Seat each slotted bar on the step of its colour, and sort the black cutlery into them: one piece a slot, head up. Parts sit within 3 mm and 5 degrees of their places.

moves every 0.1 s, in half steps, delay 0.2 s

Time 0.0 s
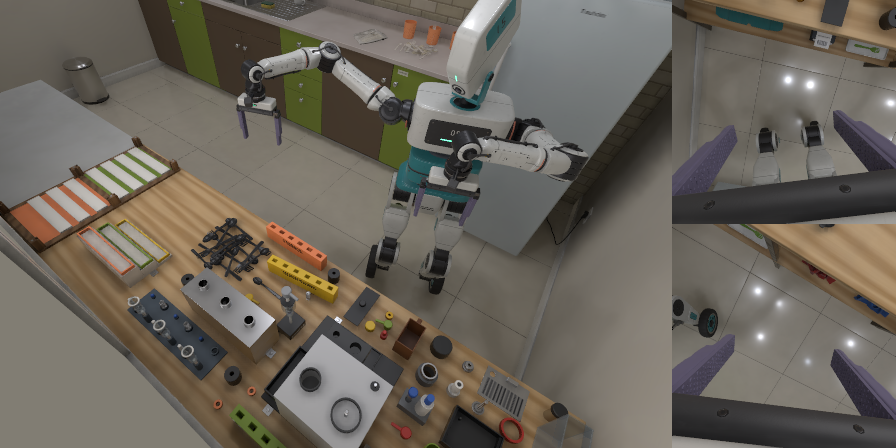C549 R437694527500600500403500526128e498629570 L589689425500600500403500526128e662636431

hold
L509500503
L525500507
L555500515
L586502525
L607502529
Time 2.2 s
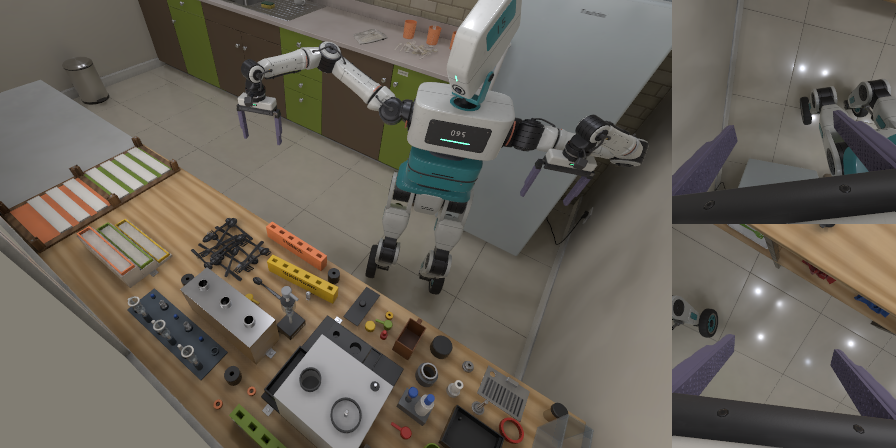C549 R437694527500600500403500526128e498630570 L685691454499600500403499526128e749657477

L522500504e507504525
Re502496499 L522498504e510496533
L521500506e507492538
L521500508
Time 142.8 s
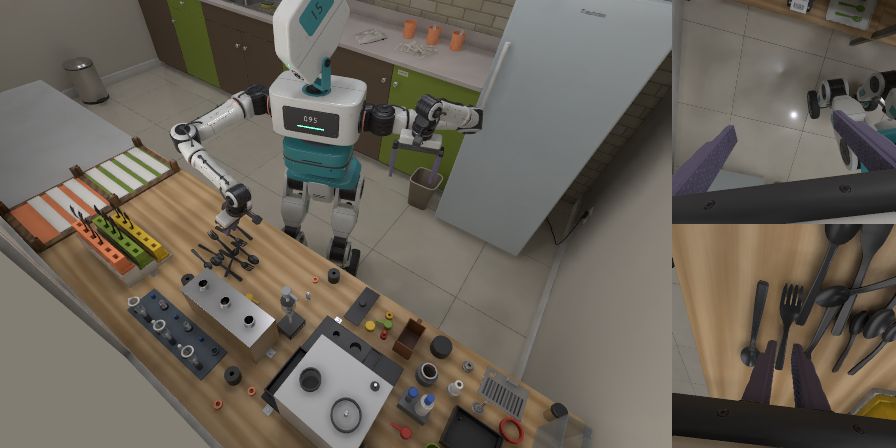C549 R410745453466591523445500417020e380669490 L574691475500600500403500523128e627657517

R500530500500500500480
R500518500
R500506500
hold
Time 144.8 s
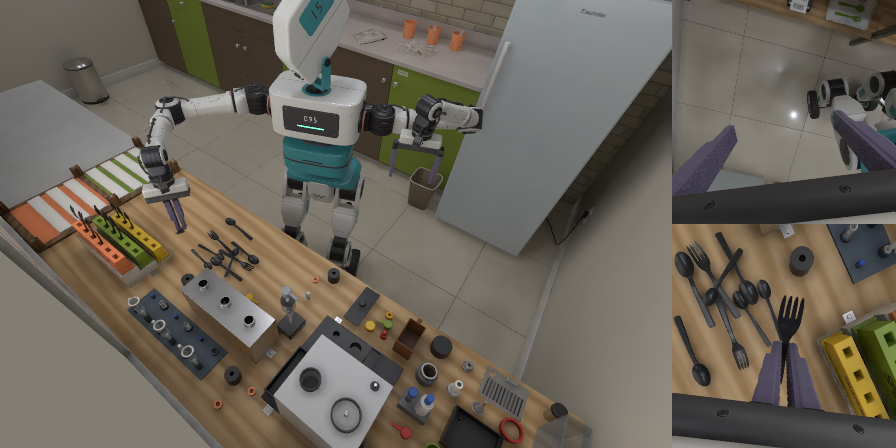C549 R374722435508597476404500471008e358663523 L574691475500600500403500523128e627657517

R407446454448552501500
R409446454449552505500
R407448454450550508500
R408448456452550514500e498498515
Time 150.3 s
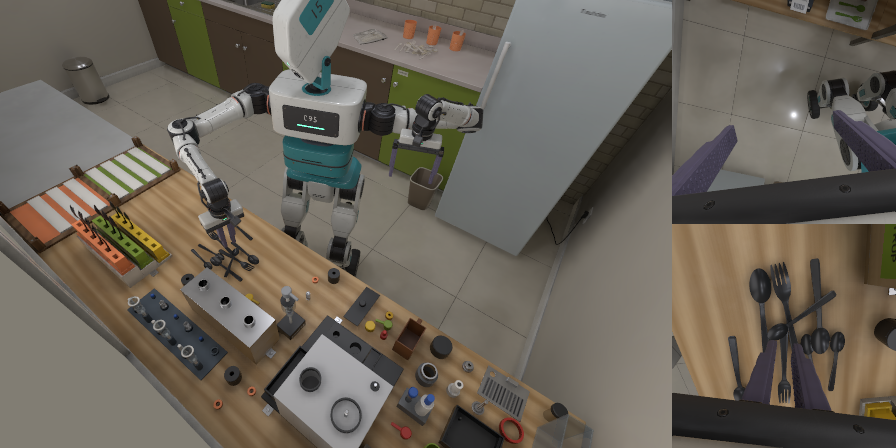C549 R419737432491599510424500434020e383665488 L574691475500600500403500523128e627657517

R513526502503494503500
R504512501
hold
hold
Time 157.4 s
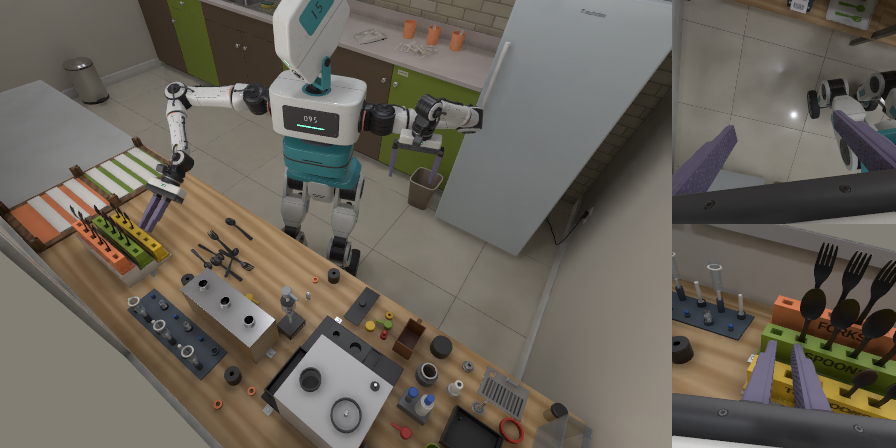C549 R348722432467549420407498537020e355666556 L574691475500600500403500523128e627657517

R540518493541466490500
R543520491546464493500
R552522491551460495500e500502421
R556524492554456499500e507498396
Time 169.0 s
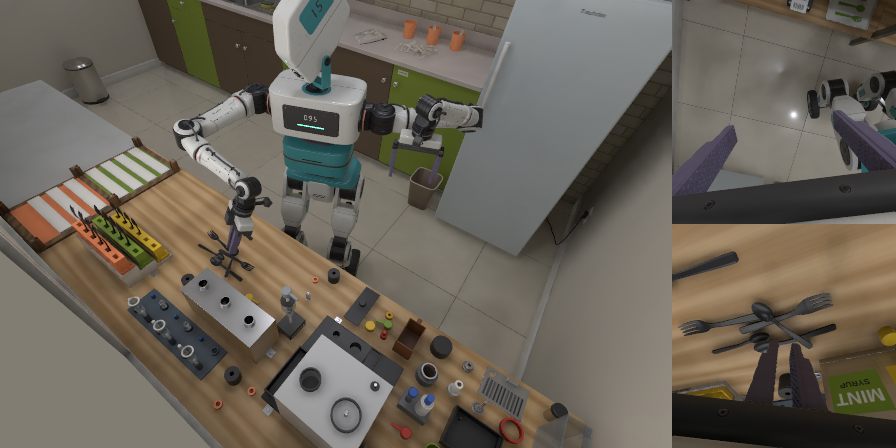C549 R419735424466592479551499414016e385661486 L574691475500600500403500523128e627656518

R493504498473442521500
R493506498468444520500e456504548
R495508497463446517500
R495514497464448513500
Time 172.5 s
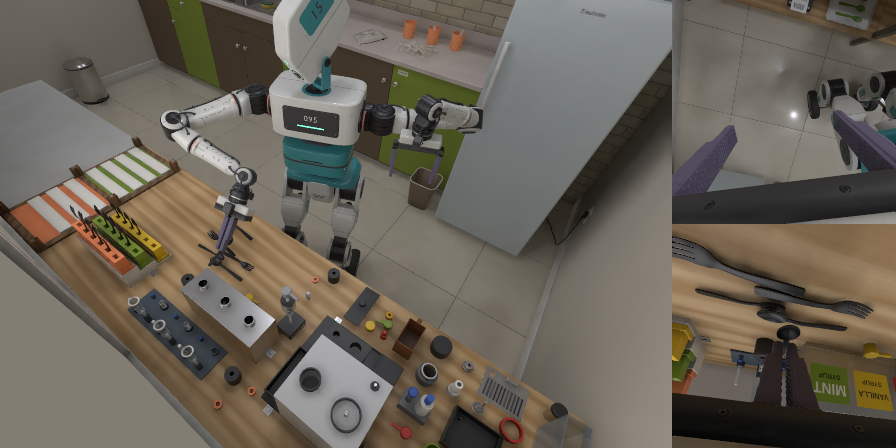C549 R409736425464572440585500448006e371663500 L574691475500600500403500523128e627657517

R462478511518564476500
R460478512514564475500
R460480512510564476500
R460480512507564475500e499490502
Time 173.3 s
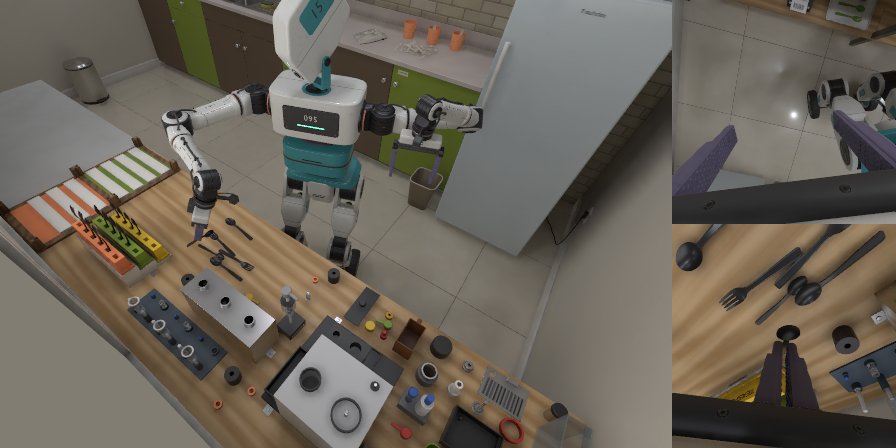C549 R391726430467595499503500400006e375660495 L574691475500600500403500523128e627657517

R458484512490564474500
R460486512488562474500
R459488510485562477500
R459488510482564480500e463500559
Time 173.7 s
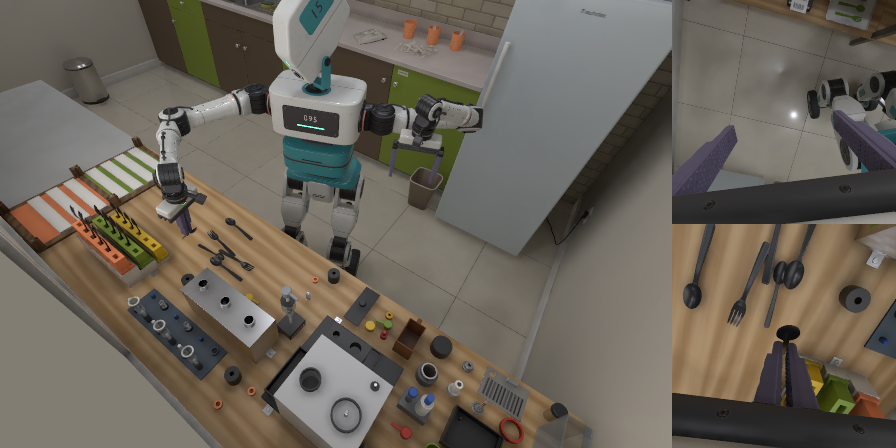C549 R382722432490599505456500410006e369661502 L574691475500600500403500523128e627657517

R460490512478564481500e464500569
R460488512477562484500
R462490511475562486500
R462492511474562489500
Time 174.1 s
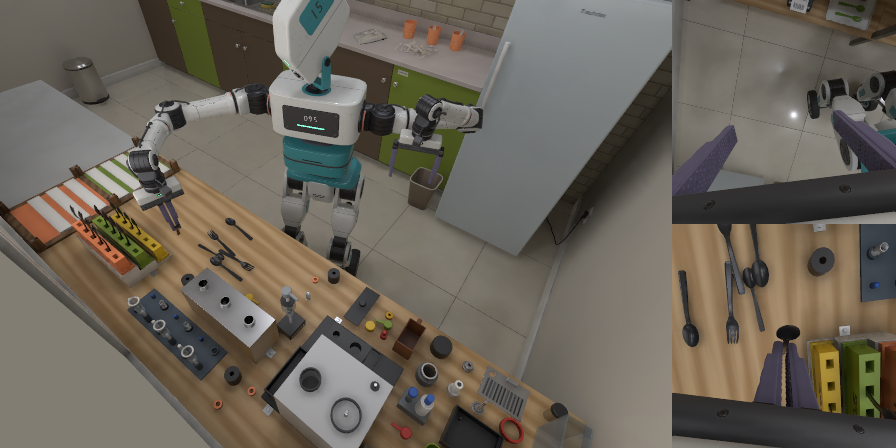C549 R373720435506599492419500442006e362661515 L574691475500600500403500523128e627657517

R459492510473564493500
R460492512472564496500
R460492512471562500500
R460492512472562504500
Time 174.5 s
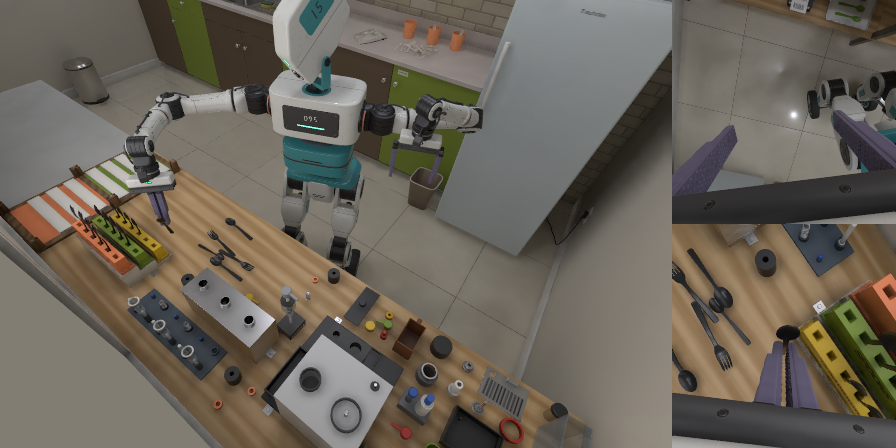C549 R364718437504595469401500486006e356663533 L574691475500600500403500523128e627657517

R461494509473564506500
R460494507474564510500
R457500502478558511500
R456506492482548509500
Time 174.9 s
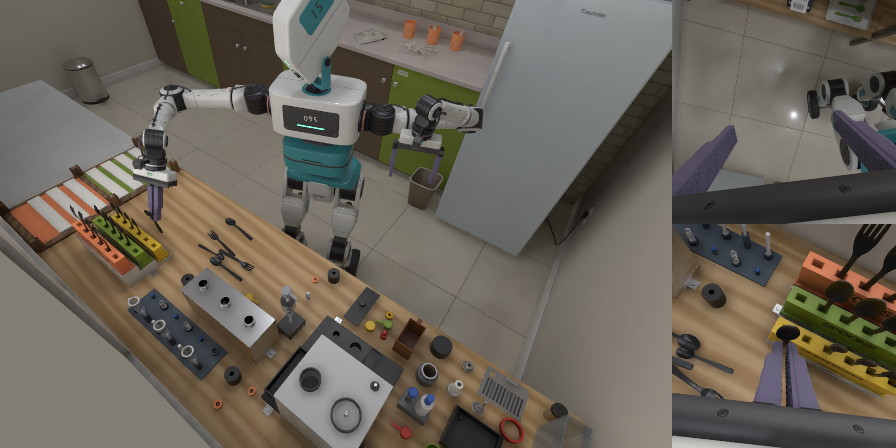C549 R355716440482586452406500534006e355663546 L574691475500600500403500523128e627657517

R466514483490528507500
R477514480497512503500e500498473
R488508487e501496483
R496502495
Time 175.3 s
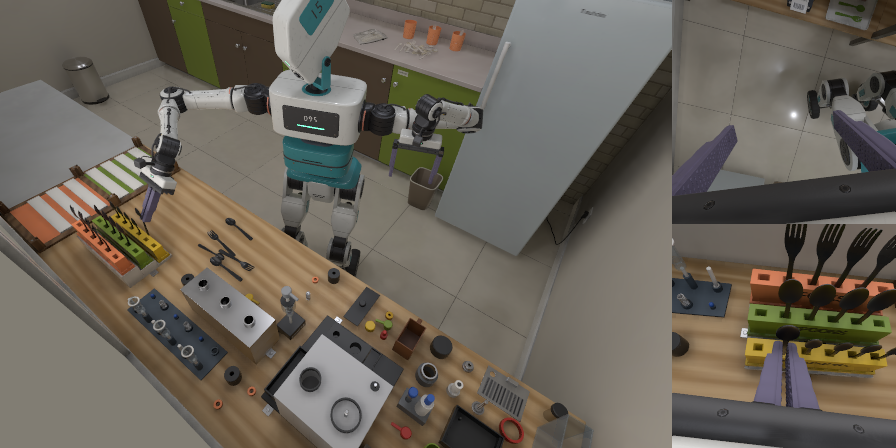C549 R346717438460577451423501564006e355665544 L574691475500600500403500523128e627657517

R500502500500500500500
hold
hold
hold
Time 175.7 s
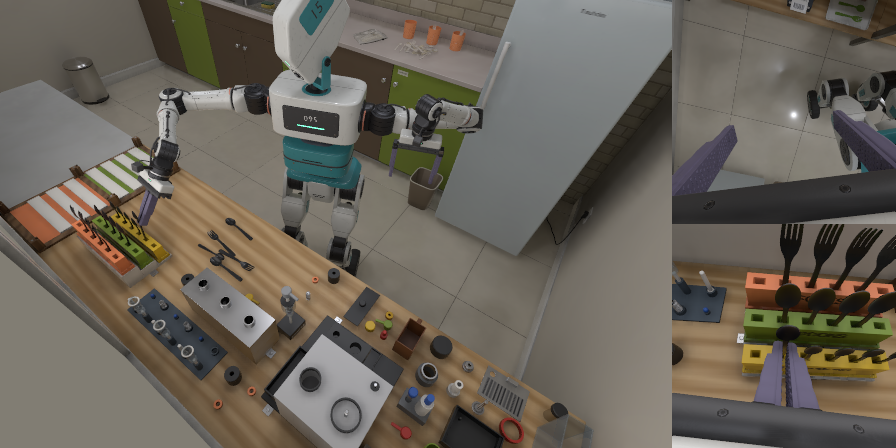C549 R345718436459577451424501565006e355664542 L574691475500600500403500523128e627657517

R500508500498504501500
R500516500498506501500
R499524498
R499530498
R499542498
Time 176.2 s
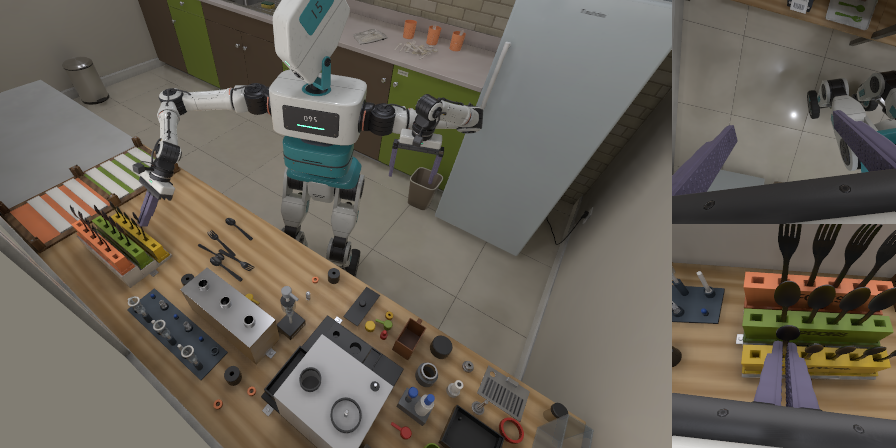C549 R345720436457576452426501567006e355665542 L574691475500600500403500523128e627657517

R499548498
R498544499
R498536501
R500520500
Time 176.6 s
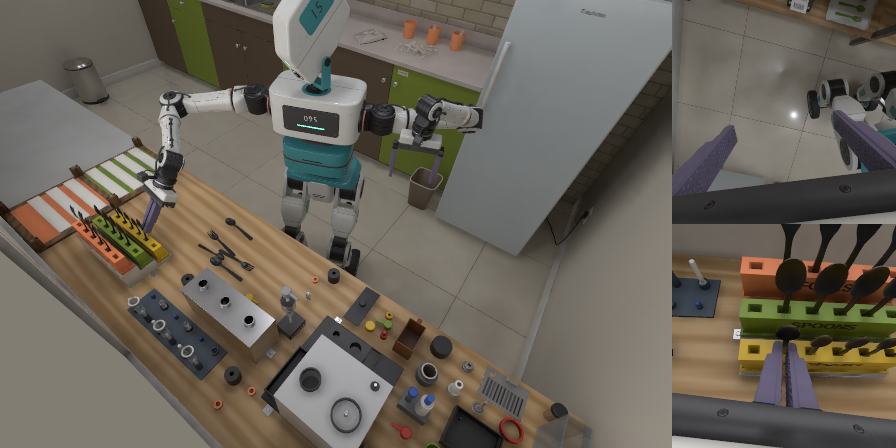C549 R345729436457576452426501567006e355667540 L574691475500600500403500523128e627657517

hold
hold
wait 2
R502502499
hold
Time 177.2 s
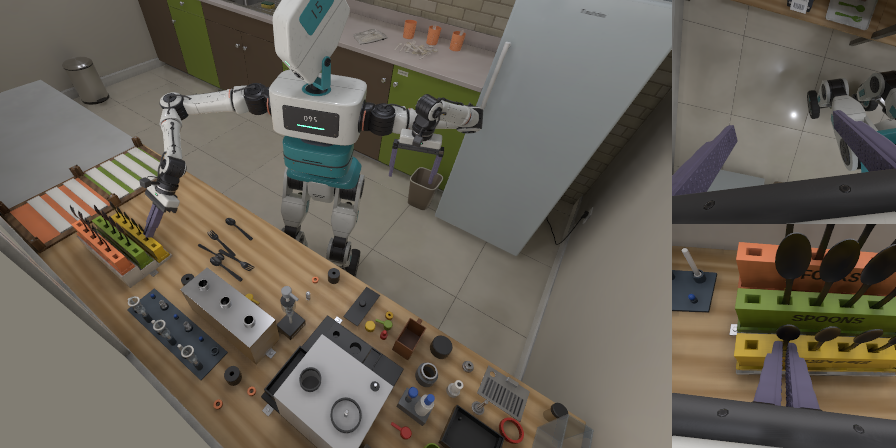C549 R344733436457576452426501567006e355668540 L574691475500600500403500523128e627657517

R502502499
hold
hold
R502502499500500500510
R502502499500500500509
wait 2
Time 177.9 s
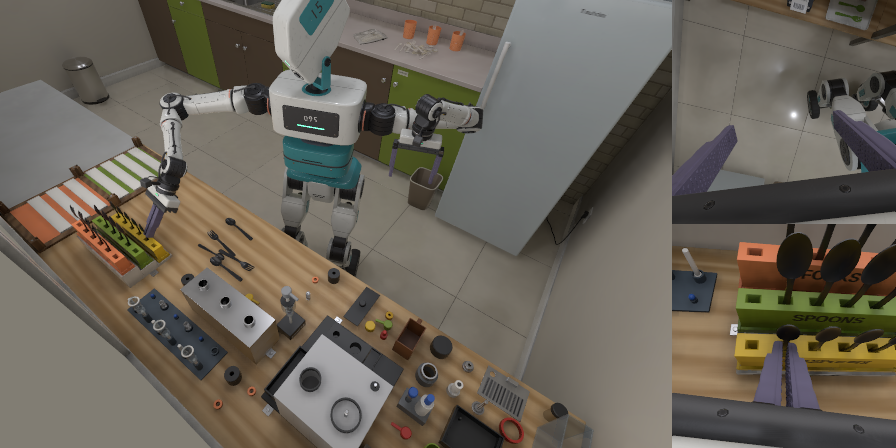C549 R345733436457576452426500567006e355668540 L574691475500600500403500523128e627657517

hold
hold
R501492504
R507480510
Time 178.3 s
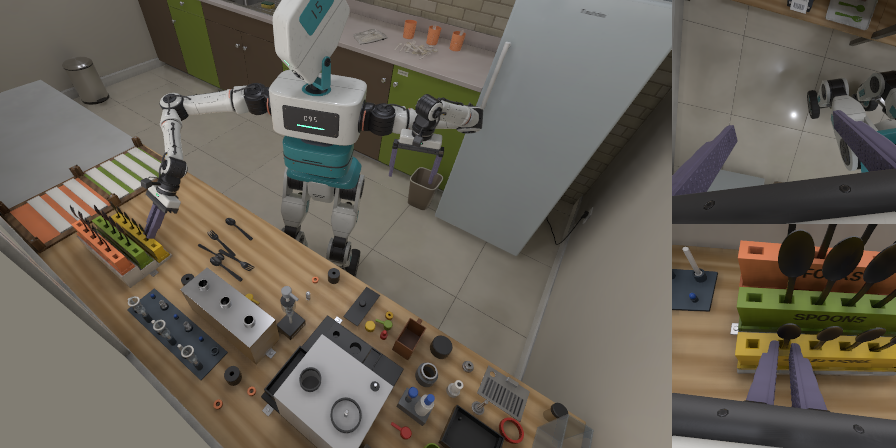C549 R345734436457576452426501567015e355669540 L574691475500600500403500523128e627657517

R518470518500502500500
R526462526501504498500
R535468525508514491505
R545486518516528483500
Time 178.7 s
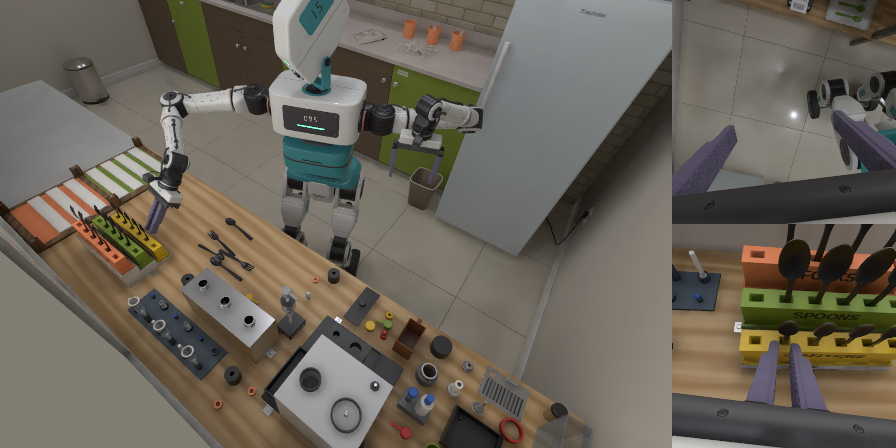C549 R348729439457576452427501568015e355667542 L574691475500600500403500523128e627657517

R555504509521540473500
R558512506525548465500e517500409
R560516505524552462500e521496415
R561516503519554459500e521502431
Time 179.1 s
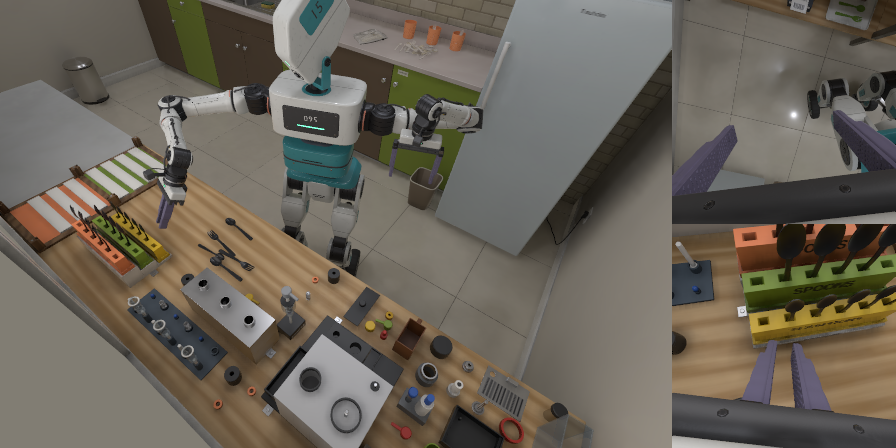C549 R358727442461588472445502583020e356667534 L574691475500600500403500523128e627657517

R562518505513552459500
R560518505508552458500
R559518503506552457500
R559518503502552456500
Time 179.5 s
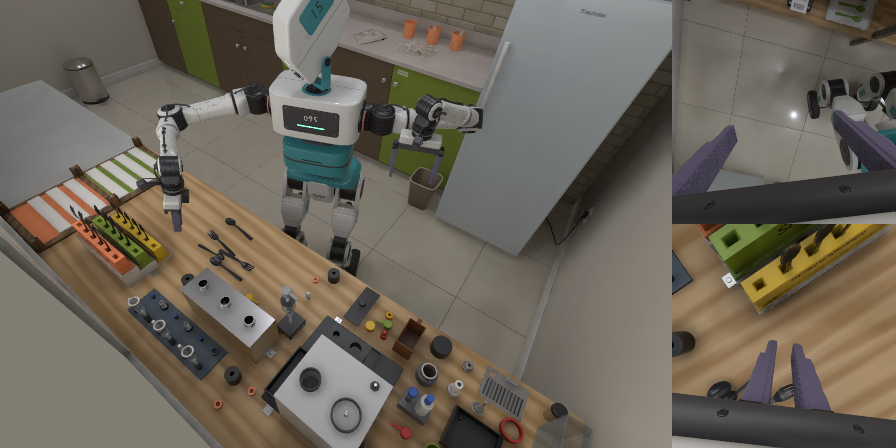C549 R372730443484599496483501598020e360668519 L574691475500600500403500523128e627657517

R560518505495552456500
R558516506489552455500
R559516503485552456500
R559518503482552459500
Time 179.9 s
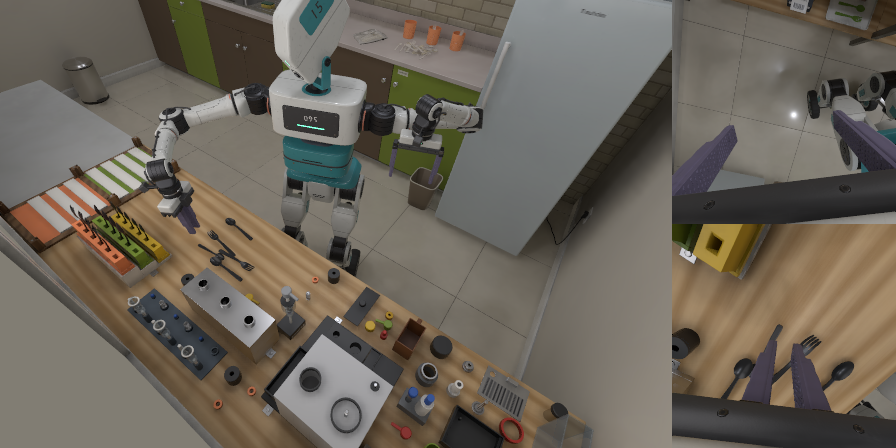C549 R385734444517598496523500597020e360672520 L574691475500600500403500523128e627657517

R557522504479548464500
R551528504478544469500
R538530503483532476500
R521530502490518486500
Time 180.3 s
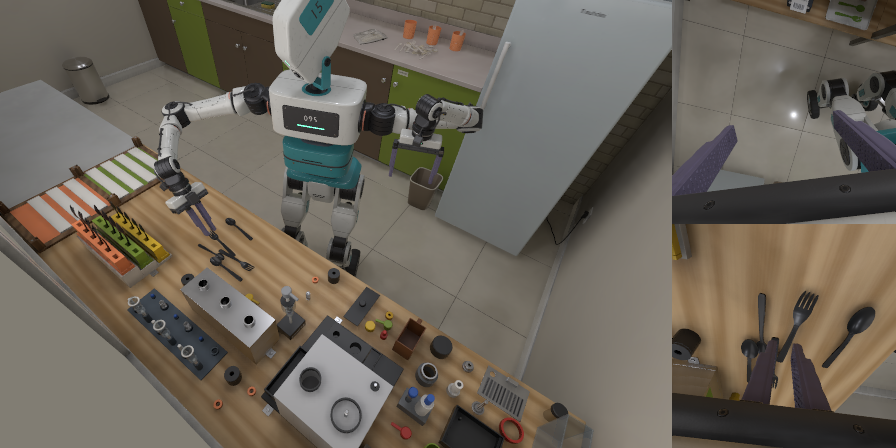C549 R398739445538588472558501581020e357674536 L574691475500600500403500523128e627657517

R509524502494506493500
hold
R500502500500500500500
hold
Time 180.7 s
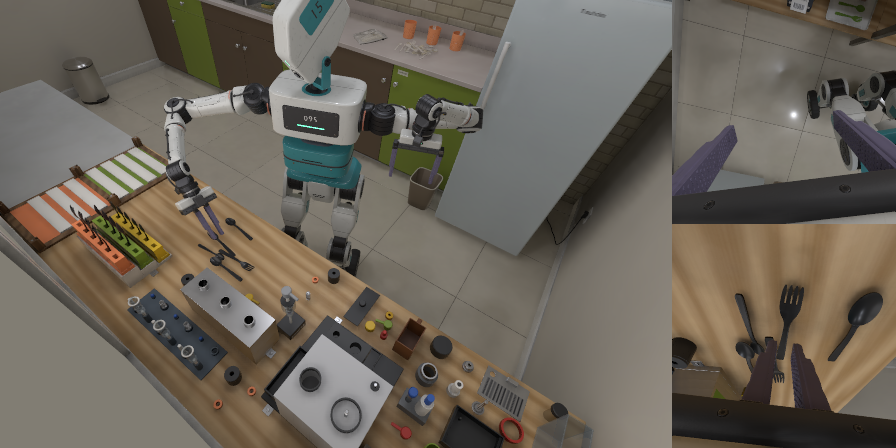C549 R402744446542582461568500573020e356675544 L574691475500600500403500523128e627657517

hold
R500514500
R500528500
R498536501
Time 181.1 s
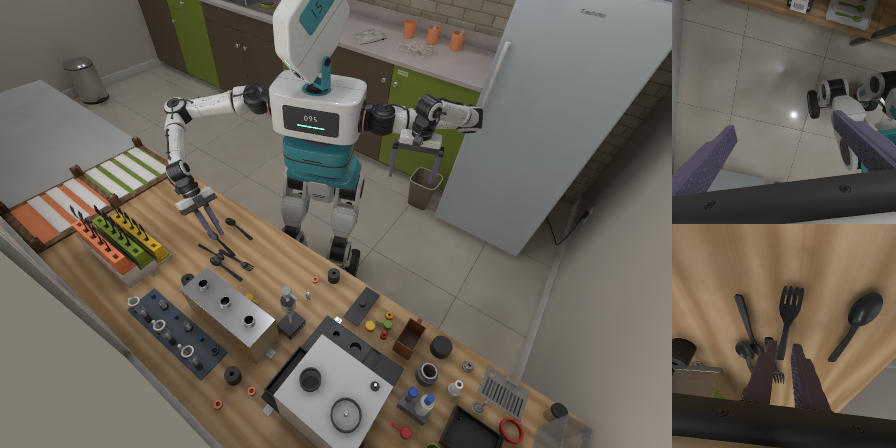C549 R402745446542582461568500573020e356675544 L574691475500600500403500523128e627657517

R498532501501500502480
R500518500
hold
hold
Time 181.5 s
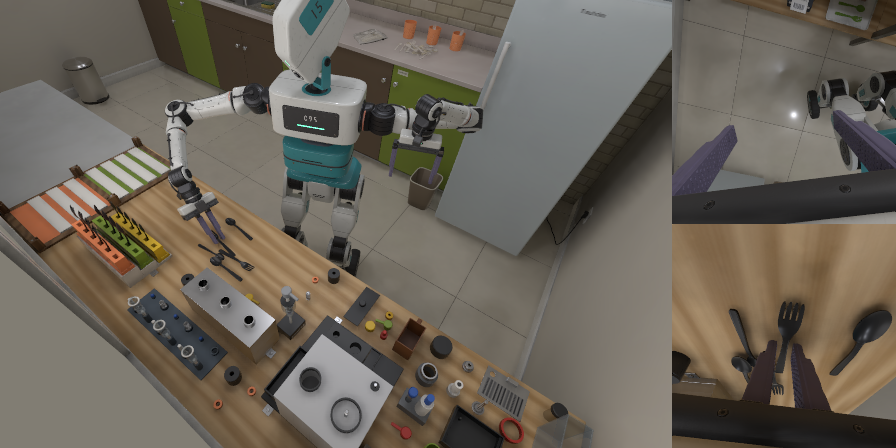C549 R402751446542582461568500573020e356677543 L574691475500600500403500523128e627657517

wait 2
R500498500
R500484500
R497466497500498500500
R485448490506490507500e498484480
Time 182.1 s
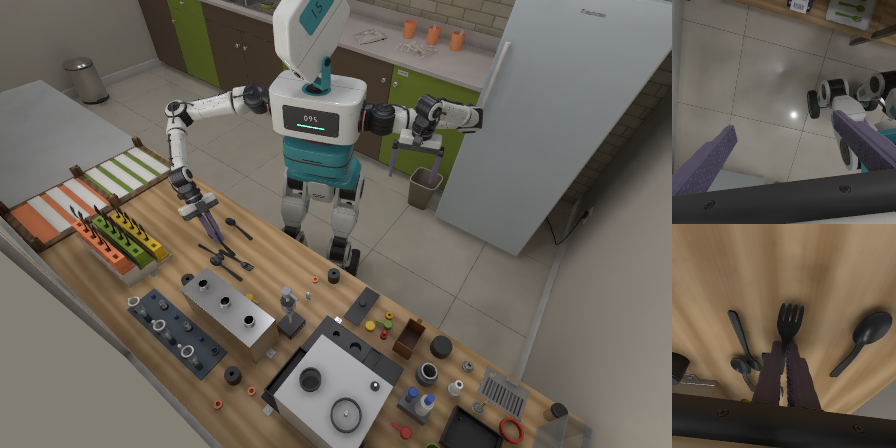C549 R402751446542582461568500573008e356677543 L574691475500600500403500523128e627657517

R469438480513478517500
R449438469521462529500
R436444460524452539500
R431446458521448544500
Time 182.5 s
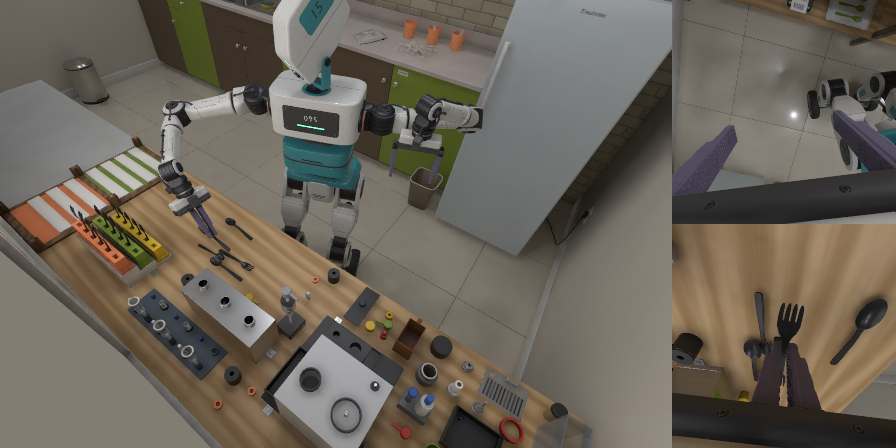C549 R397740443538588472559501581008e356675538 L574691475500600500403500523128e627657517

R429446458519448549500
R427446457515448552500
R426448455509448552500
R427448457503446551500e528454452
